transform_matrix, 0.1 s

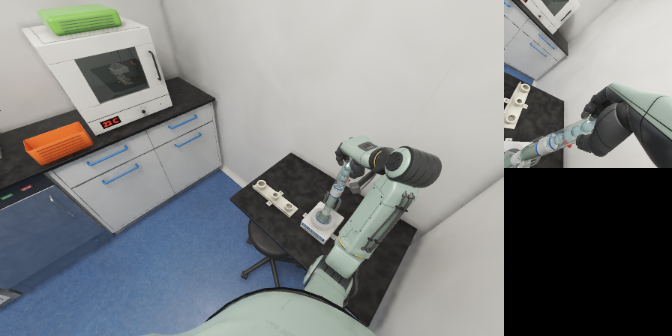R 652 -78 407, 38 -8 -92, 74 62 25, 33, tips 20 28 149, 31 79 150, 8 80 150, -13 51 67. Base. Camera 104 31 883, 64 27 -72, 39 -92 0
matrix: -0.553 0.741 0.381 0.652 0.778 0.623 -0.084 -0.078 -0.299 0.250 -0.921 0.407; gripper: 0.033; thumb: 0.020 0.028 0.149; index: 0.031 0.079 0.150; middle: 0.008 0.080 0.150; ring: -0.013 0.051 0.067
base: 0.000 0.000 0.000

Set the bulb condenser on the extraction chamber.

matrix: -0.552 0.741 0.382 0.653 0.778 0.623 -0.084 -0.078 -0.300 0.251 -0.920 0.407; gripper: 0.037; thumb: 0.020 0.025 0.149; index: 0.031 0.082 0.150; middle: 0.008 0.083 0.150
